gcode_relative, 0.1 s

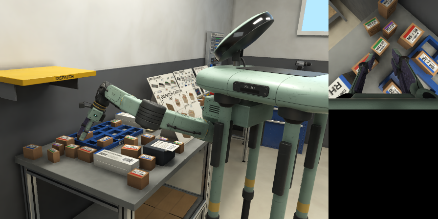R 695 400 100, 23 45 -86, 89 -45 0, 45. Base. Camera -405 926 553, 70 -67 -26, -68 -73 4

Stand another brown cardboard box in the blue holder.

G91 G1 X1.0 Y8.1 Z0.1 A1.0 B-0.5 C-4.1 S44.5
